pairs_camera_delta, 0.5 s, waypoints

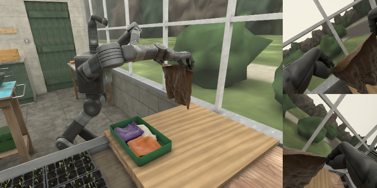R 278 -155 982, 56 71 43, 79 -61 -2, 0, tips 14 39 125, 21 50 126, 3 49 126, -12 47 122, -28 49 109. L 148 -226 1181, 59 74 31, -78 63 -2, 0, tips 15 -34 124, 22 -48 125, 4 -46 125, -12 -47 122, -28 -49 109. Base. Camera 1379, -4 -93 -36

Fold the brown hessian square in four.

R: position x=-17 y=+16 z=-37 rotation rx=-0.1 ry=+4.5 rz=+1.9 thumb thumb_x=+3 thumb_y=+20 thumb_z=-8 index index_x=-1 index_y=-13 index_z=-5 middle middle_x=+1 middle_y=-7 middle_z=-3 ring ring_x=+0 ring_y=+0 ring_z=+0 little little_x=+0 little_y=+1 little_z=+0 | L: position x=+1 y=+11 z=-29 rotation rx=+0.4 ry=+4.3 rz=+1.9 thumb thumb_x=+2 thumb_y=-16 thumb_z=-5 index index_x=-2 index_y=+10 index_z=-5 middle middle_x=+0 middle_y=+3 middle_z=-2 ring ring_x=+0 ring_y=-1 ring_z=+0 little little_x=+0 little_y=-1 little_z=+0 | base forward=+1 left=-8 turn_left=+4.5
